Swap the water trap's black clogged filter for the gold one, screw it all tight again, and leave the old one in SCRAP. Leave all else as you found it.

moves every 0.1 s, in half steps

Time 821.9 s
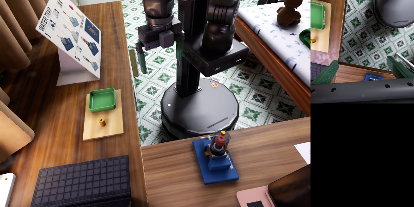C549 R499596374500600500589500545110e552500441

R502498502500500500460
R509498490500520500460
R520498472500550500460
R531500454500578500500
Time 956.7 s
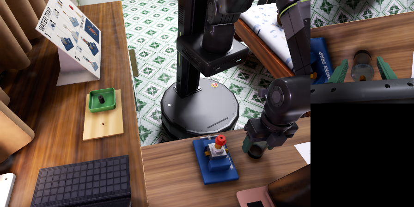C549 R568640325500600500600500510065e577525398

hold
R500498502500500500460
R500498502500500500460
R500498502500500500460
hold
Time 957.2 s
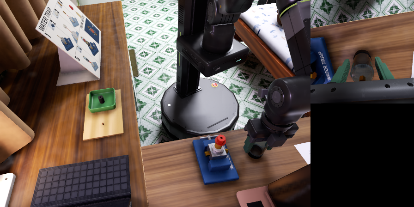C549 R568640325500600500600500510046e577525398

R500498502500500500460
R500498502500500500490
R500498502500500500490
R500498502500500500490
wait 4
R500476502
R500454502500498500500
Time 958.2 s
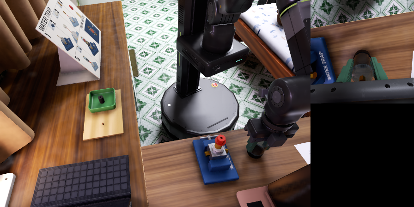C549 R568639325500600500600500510040e577525399

R500430502500492500500
R500418502500482500500
R500416502500448500500
R500422502500414500500
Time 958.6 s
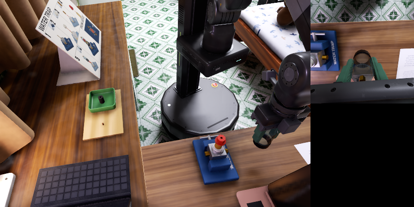C549 R568624325500600500598500521040e577519405

R496424503500398500500
R488426500500394500500
R477430498500394500500
R467436495500394500500
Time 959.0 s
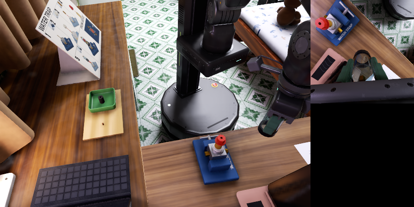C549 R566608324500600500556500583040e575515410

R452448494500394500500
R438464494500394500500
R432480491500396500500
R429490490498396500500
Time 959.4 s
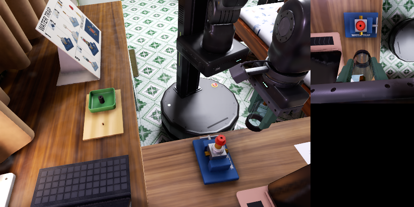C549 R555599323500600500480500598040e569515410

R427496490498394500500
R430500492500396500500
R444508493500412500500
R461514496498432500500
